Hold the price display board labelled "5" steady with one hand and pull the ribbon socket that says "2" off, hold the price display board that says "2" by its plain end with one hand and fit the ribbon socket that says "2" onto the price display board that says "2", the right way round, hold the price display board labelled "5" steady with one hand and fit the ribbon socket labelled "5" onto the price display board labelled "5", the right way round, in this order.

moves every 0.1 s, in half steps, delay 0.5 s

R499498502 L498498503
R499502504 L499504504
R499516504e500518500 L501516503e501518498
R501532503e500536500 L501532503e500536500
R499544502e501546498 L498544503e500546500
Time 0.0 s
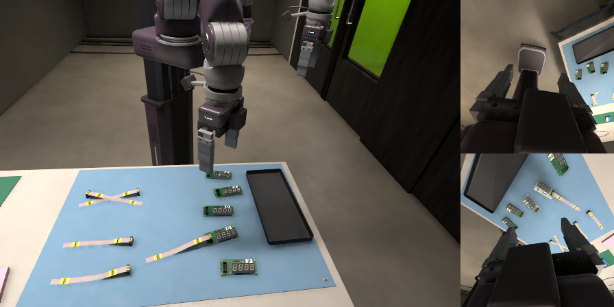C536 R499588364500600500453500412094e485474404 L562568454500600500453500412094e535464499

R499550502e502550494 L499552502e503548495
R499544502e499546497 L499546502e502544497
R499538502e500542500 L499540504e500542500
R499538504e500542500 L499538504e500542500
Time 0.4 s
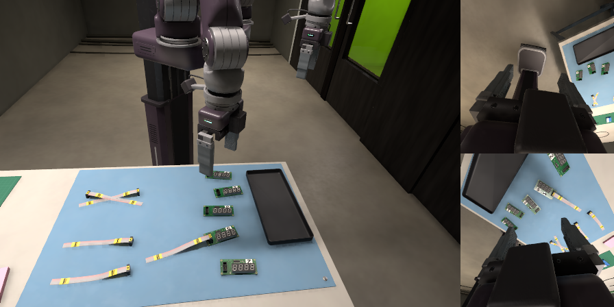C536 R499592364500600501453500412094e485478403 L562572454500600500453500412094e535468499

R499536504e500540500 L498536503e499540502
R499522502e498530506 L499522502e497534505
hold
hold
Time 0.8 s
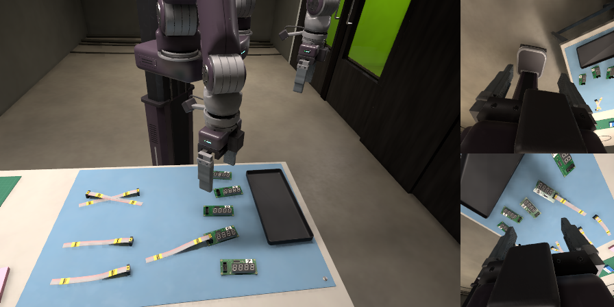C536 R499602364500600501453500412094e485488403 L562582454500600500453500412094e535478498

R499498504 L499500504
hold
hold
R504502491499494497487 L499498502
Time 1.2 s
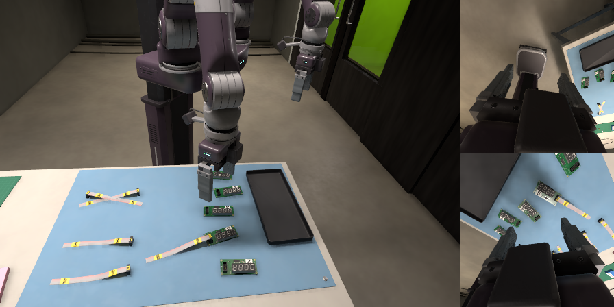C536 R499608364500600500453500412094e485494404 L562587454500600500453500412094e535485499

R511508476500488493473
R521516451500480490500
R529522433499474487487
R536526423497470486500
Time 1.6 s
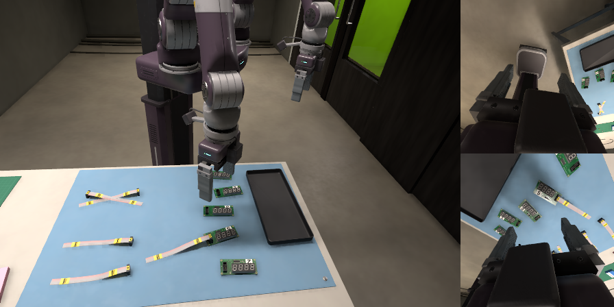C536 R499608364500600501453500412094e485494404 L562588454500600500453500412094e535484499

R536528418496470485487
R536530418496470485500
R534534422494472484497
R531548434494472484500
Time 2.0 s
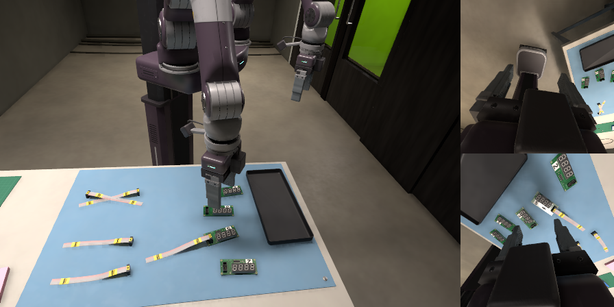C536 R503611354506600502466504406054e485502397 L562587454500600500453500412094e535484499

R524558451494472484500
R512550475493478486500
R503536492492486490500
R500516500495492494500
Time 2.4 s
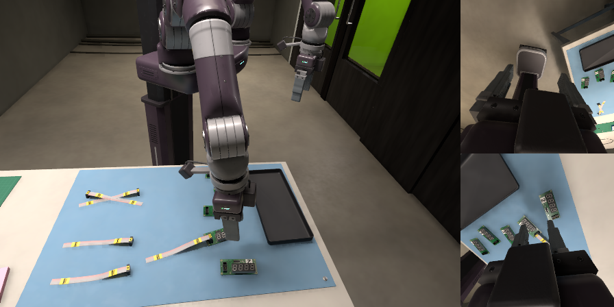C536 R511619336516599503488505401038e486519388 L562587454500600500453500412094e535484499

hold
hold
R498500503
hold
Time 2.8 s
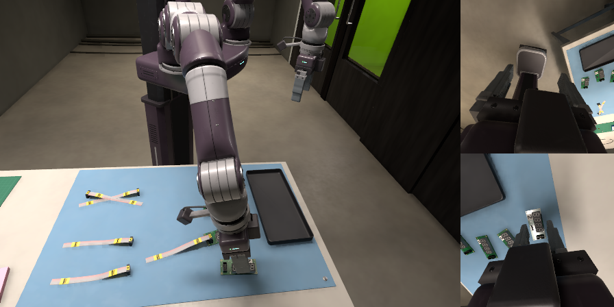C536 R514630329525597503505502400038e485534383 L562587454500600500453500412094e535484499

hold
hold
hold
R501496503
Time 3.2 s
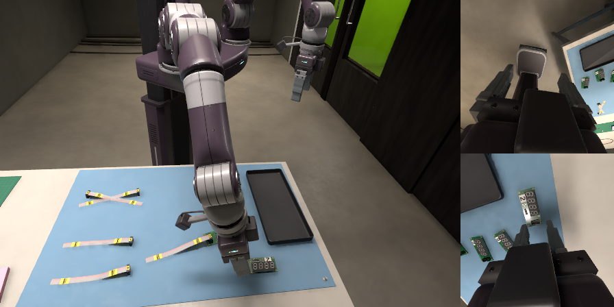C536 R514630329526596502506501400038e485534383 L562587454500600500453500412094e535484499

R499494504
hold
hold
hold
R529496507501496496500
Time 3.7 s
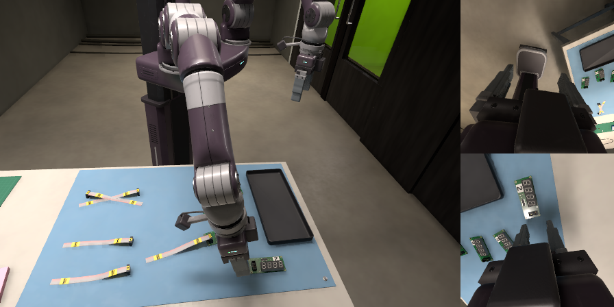C536 R514630329526596502506501400038e485534383 L562587454500600500453500412094e535484499

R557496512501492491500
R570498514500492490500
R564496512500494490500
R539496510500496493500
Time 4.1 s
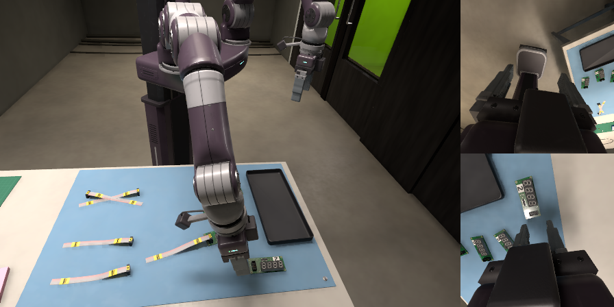C536 R514630330526596502506501400038e485534383 L562587454500600500453500412094e535484499

hold
R501496503499500497500
hold
hold
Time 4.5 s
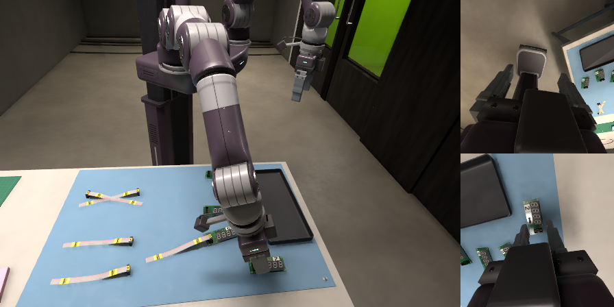C536 R527630332532595504511501401038e490537384 L562588454500600500453500412094e535484499

hold
R499512502
R498524499
R498522499
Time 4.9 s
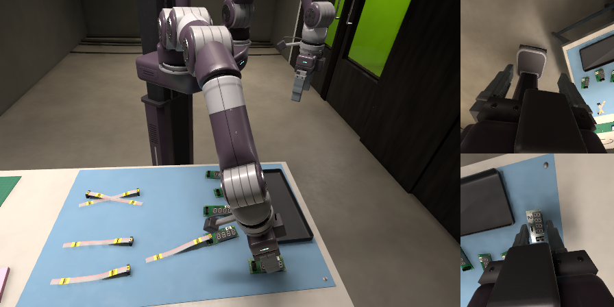C536 R529630332534594505512501401038e491538385 L562587454500600500453500412094e535484499

R499514502
R499506504
hold
hold
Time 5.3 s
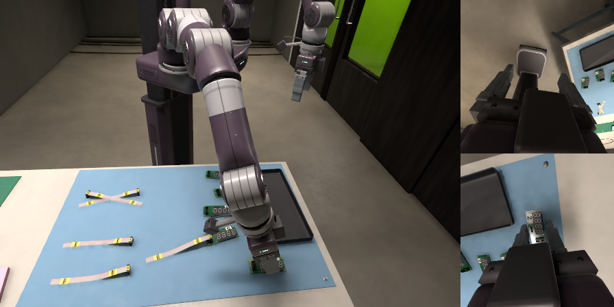C536 R529633332534594505512501401038e491541384 L562587454500600500453500412094e535484499

R498498503498500499462
hold
R499496502
hold
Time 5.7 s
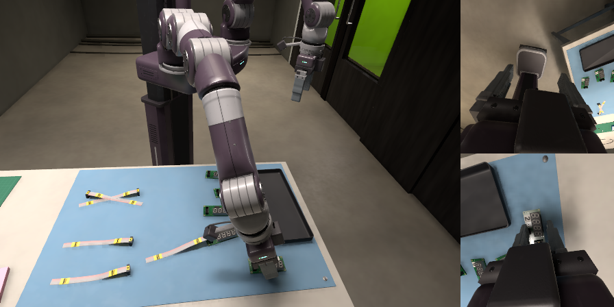C536 R529635332534594505512501401038e491543384 L562587454500600500453500412094e535484499

hold
hold
R499482504
R496464507
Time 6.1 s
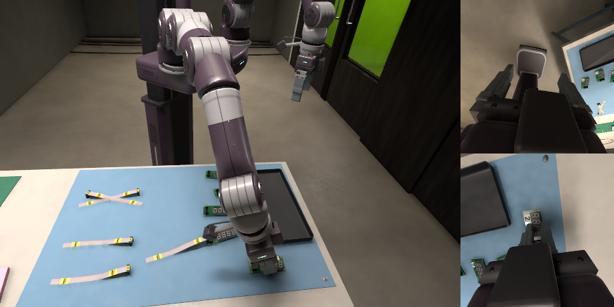C536 R529635331534594504512500401018e490542384 L562587454500600500453500412094e535484499

R482446519
R465438537
R446454558502498501500
R431480574502496501500
R423494578502494501500
R422498580
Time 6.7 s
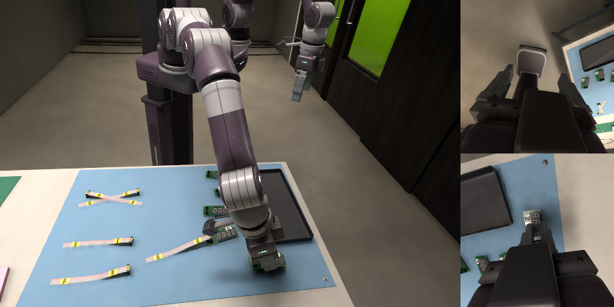C536 R528629333535594503512499401018e490534385 L562588454499600500453500412094e535484499

R423500581502496501500
R423500581502494501500
R423498581
R422498580502494501500
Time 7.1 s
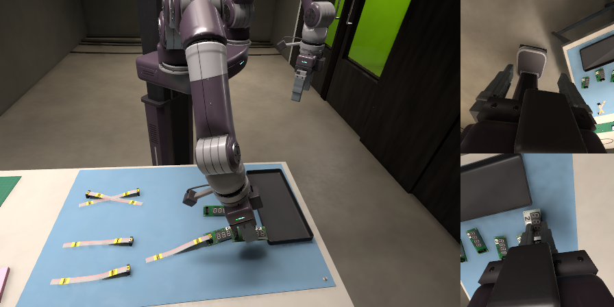C536 R514623346535594504514499401018e483517389 L562587454499600500453500412094e535484499

R422500580e452476513 Le500500500
R424500579502496501500
R424500579502494501500
R423500581
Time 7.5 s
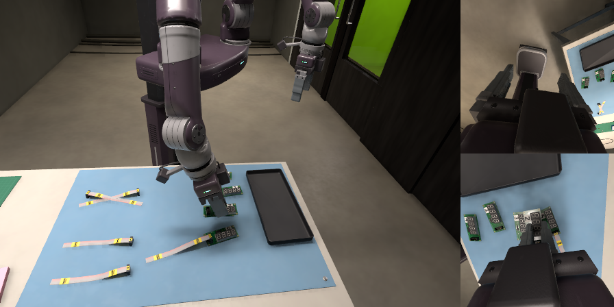C536 R498623363535594505516499401018e473508394 L562587454499600500453500412094e535484499

R423500581502496501500
R424504579502496501500
R434524569e451520532 Le500498500
R447542556502496504500e463540530 Le501498498
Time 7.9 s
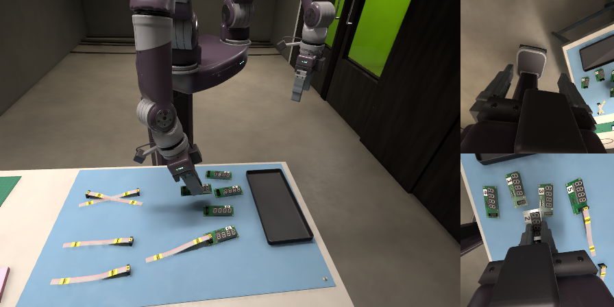C536 R482623379535594506520499402018e462503399 L562587454499600500453500412094e535484499

R469544535e479544517 Le500498500
R489536512e493536507 Le501500498
R498520503e499522502
R499506502e501508506 Le498500499
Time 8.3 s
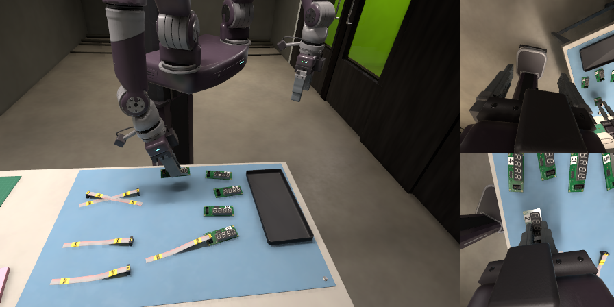C536 R467625395535593507522499402018e450503406 L562587454499600500453500412094e535484499

hold
hold
hold
hold
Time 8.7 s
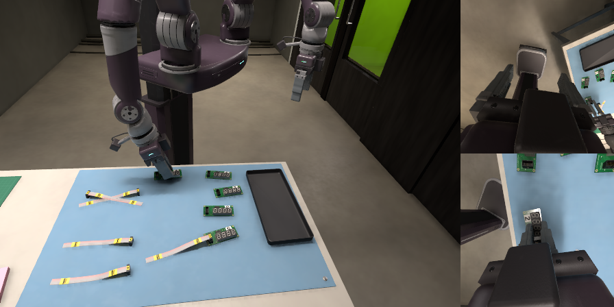C536 R463633399533594509523501403018e448510408 L562587454500600500453500412094e535484499

hold
hold
hold
hold
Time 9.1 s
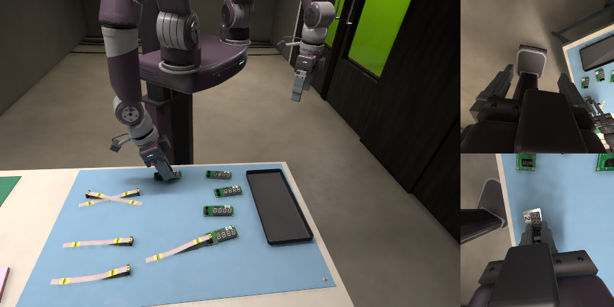C536 R463633399533594508523500403018e448511409 L562587454500600500453500412094e535484499

R502500501
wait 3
R499502502498500499500
R499508502497500498500
R499508504e499512509 Le498500499
R499504502498500499510e500510507
Re501504503
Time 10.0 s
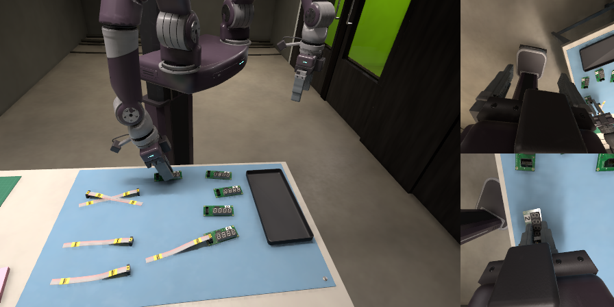C536 R463633399533594508523501403018e448511409 L562587454500600500453500412094e535484499

R499500502
hold
hold
R501498503
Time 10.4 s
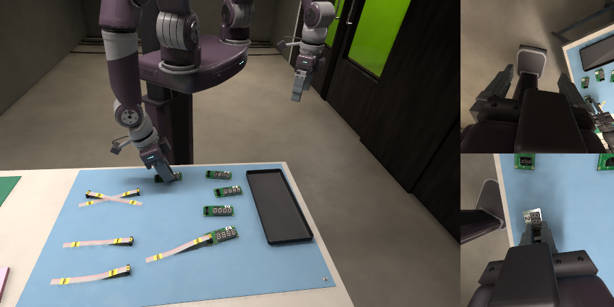C536 R463635399534594507524499403018e448513410 L562587454500600500453500412094e535484499

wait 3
R499484502e504488508 L492502497499506502491
R501466498e510476517 L485504490496514502483
R512450482499500502500e524462519 L472508481494524505500
R527444463499498504500e534456504 L460510473493530507491e496502492
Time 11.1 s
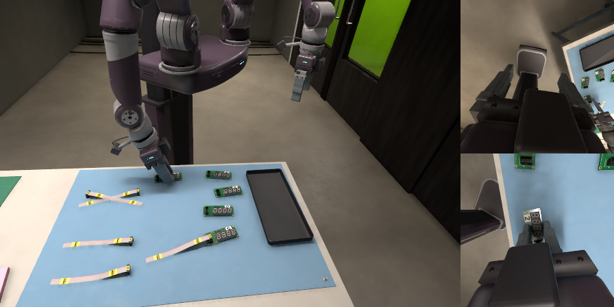C536 R463635399534594507524499403028e448513410 L562587454500600500453500412094e535484499

R542462439497494508500 L456514465491534506500e488510482
R551484421498492511503 L454516461489534505492
R557496413497492512500 L451514462491534506500
R557498413494492513500 L450514464491534506491
R556498414494490513500 L451514465488534507500
